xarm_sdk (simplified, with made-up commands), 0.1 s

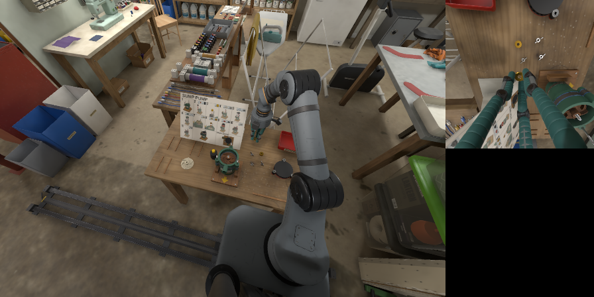R 594 143 159, -2 0 -100, -75 -67 2, 22. Base. Head 15 57. Camera 8 186 914, 52 14 -84, 25 -97 0
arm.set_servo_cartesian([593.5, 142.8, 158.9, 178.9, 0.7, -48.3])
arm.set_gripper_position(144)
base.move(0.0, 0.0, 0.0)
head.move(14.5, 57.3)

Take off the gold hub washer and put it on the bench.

arm.set_servo_cartesian([625.2, 120.1, 107.9, 179.7, 0.2, -48.3])
arm.set_gripper_position(107)
base.move(0.0, 0.1, 0.0)
